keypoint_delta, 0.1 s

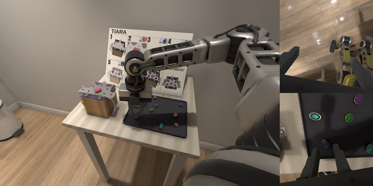R -13 381 352, 0 100 0, 100 0 -9, 29. L -419 100 -143, 0 100 0, 78 0 63, 110. Base. Head -39 39. Camera 1190, 0 63 78, 100 0 0

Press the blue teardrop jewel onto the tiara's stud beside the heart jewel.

R500501500499500500499500500 L500500500 B500500500 E500500
